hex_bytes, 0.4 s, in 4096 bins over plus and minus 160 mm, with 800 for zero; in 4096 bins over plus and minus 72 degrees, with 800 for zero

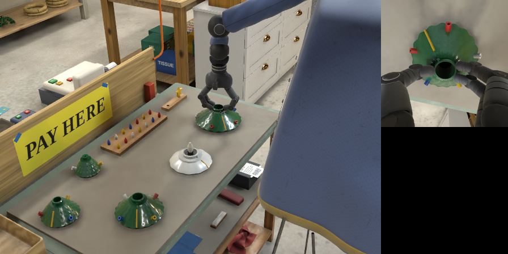R 87 992 1681, -1 100 0, -95 -1 32, 41, tips 0 -32 159, 15 32 160, -15 31 160. Base. Camera 1070, -2 54 84, 100 3 0

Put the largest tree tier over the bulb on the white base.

8047FF7AE800800800D46800800800800800800800800800800800800
